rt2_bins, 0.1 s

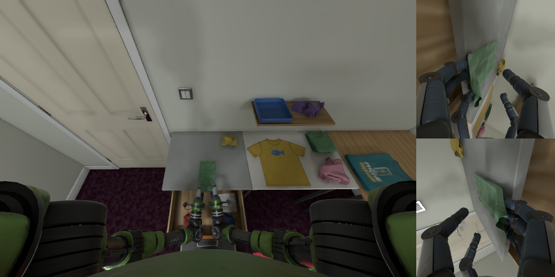R 357 -30 856, 90 15 -40, -40 -1 -92, 61, tips 0 -40 145, 12 39 146, -12 39 146. L 348 47 846, 91 -12 -40, 41 1 91, 62, tips 0 40 146, 12 -39 147, -12 -39 147. Base. Head 0 55. Camera 103 0 1760, 57 0 -82, 0 -100 0

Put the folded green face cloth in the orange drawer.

0 128 129 127 128 128 128 130 128 128 128 128 128 128 128 128 128 129 128 128 128 128 128 130 128 128 128 128 128 128 128 128 128 128 128 128 128 128
